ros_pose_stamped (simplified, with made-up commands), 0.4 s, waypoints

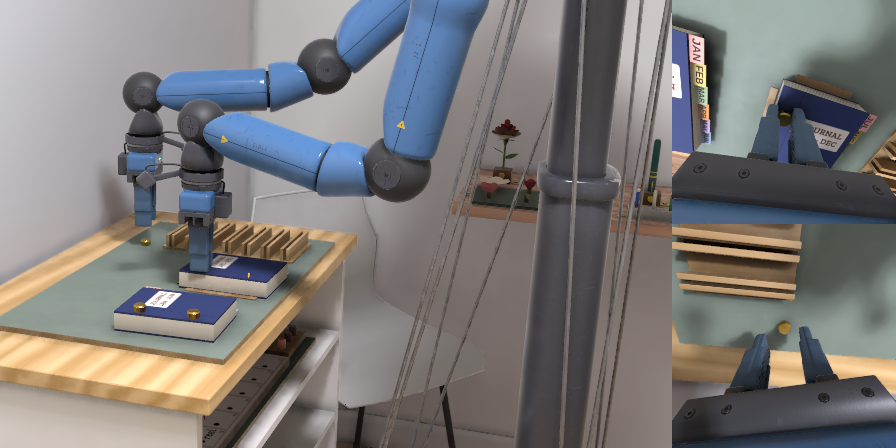R 627 -58 923, 0 0 -100, -19 98 0, 36. L 461 135 915, 0 0 -100, 5 -100 0, 16. Base. Camera 11 1573 1412, 16 -95 -27, -98 -17 4
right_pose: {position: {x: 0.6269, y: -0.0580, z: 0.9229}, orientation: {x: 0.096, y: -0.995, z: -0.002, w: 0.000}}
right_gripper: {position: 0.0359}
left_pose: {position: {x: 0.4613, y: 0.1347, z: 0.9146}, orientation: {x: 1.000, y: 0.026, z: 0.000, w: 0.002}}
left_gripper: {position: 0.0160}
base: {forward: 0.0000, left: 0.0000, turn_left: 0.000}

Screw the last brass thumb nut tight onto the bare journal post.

right_pose: {position: {x: 0.6264, y: -0.0580, z: 0.9233}, orientation: {x: 0.144, y: -0.990, z: -0.002, w: 0.000}}
left_pose: {position: {x: 0.4607, y: 0.1346, z: 0.9143}, orientation: {x: 0.999, y: 0.046, z: 0.000, w: 0.002}}
left_gripper: {position: 0.0270}
base: {forward: -0.0001, left: -0.0003, turn_left: 0.000}
